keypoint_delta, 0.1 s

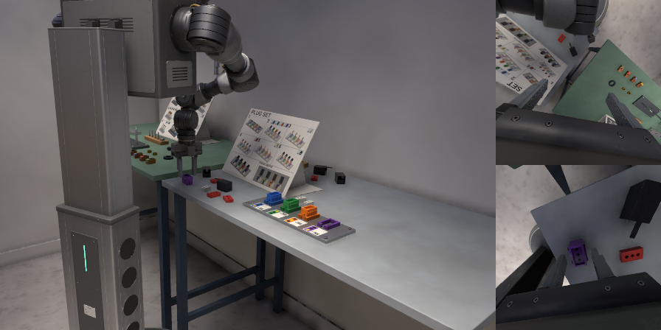R -225 459 1570, 0 100 0, 85 0 53, 46. L -177 79 1736, 0 100 0, -89 0 46, 110. Base. Camera 503, 1 26 97, 100 -2 0

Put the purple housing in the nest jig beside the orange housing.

R501504501532499520464499477 L500500500 B500500500
